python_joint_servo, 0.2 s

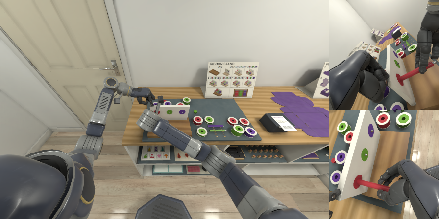R joints -22 54 -54 78 11 -104 169, 484 162 129, 52 56 -64, 21 -81 -54, 9, tips 15 32 124, 24 57 126, 6 56 126, -10 40 66, -21 39 60. L joints 44 52 -36 70 91 -89 -65, 557 215 185, 16 -41 -90, -30 84 -44, 0, tips 21 -44 80, 17 -51 125, 6 -44 74, -10 -40 66, -22 -39 60. Torso joints 584. Base. Head 14 45. Camera 108 21 628, 68 17 -71, 25 -97 0
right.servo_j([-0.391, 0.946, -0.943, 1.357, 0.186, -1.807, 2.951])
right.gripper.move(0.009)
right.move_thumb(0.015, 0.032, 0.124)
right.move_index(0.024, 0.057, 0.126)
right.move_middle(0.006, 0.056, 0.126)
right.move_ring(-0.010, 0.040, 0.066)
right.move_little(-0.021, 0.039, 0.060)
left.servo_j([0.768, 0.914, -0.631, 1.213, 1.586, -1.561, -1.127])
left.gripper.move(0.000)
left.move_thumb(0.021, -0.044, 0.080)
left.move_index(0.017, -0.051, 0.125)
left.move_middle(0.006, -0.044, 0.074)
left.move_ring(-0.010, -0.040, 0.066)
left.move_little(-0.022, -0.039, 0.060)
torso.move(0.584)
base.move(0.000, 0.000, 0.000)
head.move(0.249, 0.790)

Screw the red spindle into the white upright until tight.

right.servo_j([-0.399, 0.903, -0.863, 1.374, 0.149, -1.779, 2.917])
right.gripper.move(0.000)
right.move_thumb(0.019, 0.063, 0.112)
right.move_index(0.021, 0.042, 0.120)
right.move_middle(0.005, 0.044, 0.119)
right.move_ring(-0.010, 0.040, 0.063)
right.move_little(-0.020, 0.039, 0.057)
left.servo_j([0.761, 0.904, -0.644, 1.198, 1.566, -1.555, -1.140])
left.move_thumb(0.021, -0.044, 0.081)
left.move_index(0.016, -0.052, 0.125)
left.move_middle(0.006, -0.043, 0.074)
torso.move(0.583)
